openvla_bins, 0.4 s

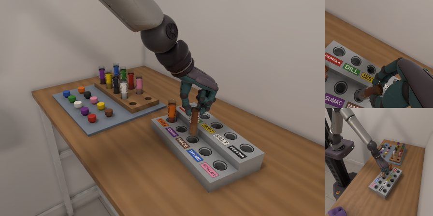R 89 4 625, -2 88 48, 93 -16 34, 18, tips 15 28 124, 24 60 125, 7 61 125, -10 43 56, -22 42 51. Base. Camera 435, 2 -88 -48

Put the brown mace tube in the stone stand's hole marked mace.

128 129 128 128 128 128 8 128 128 128 128 128 128 128 128 128 128 128 128 128 128 128 128 128 128
